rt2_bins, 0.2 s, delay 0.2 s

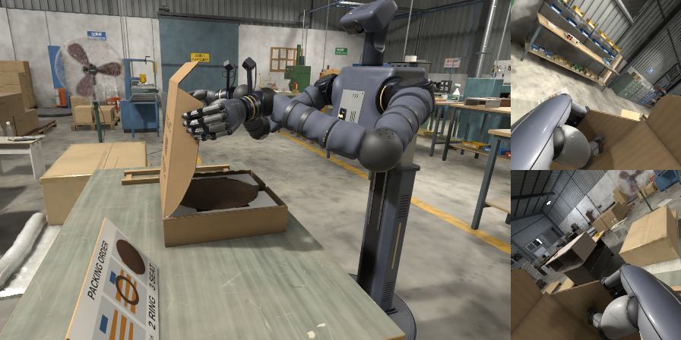R 698 -123 323, 97 12 -21, 13 -99 2, 0, tips 16 41 120, 20 54 123, 4 56 125, -12 63 121, -28 72 109. L 709 232 324, 96 -18 -22, -19 -98 -2, 0, tips 16 -43 120, 20 -56 123, 4 -58 126, -12 -64 121, -28 -79 109. Base. Camera 804 960 428, -32 -90 -30, -94 33 3

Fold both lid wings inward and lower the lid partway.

0 128 128 128 128 128 128 255 129 129 128 128 127 128 128 126 127 128 128 128 128 127 128 128 128 128 128 128 128 255 128 128 128 128 130 127 128 129 127 128 128 128 128 129 128 128 128 128
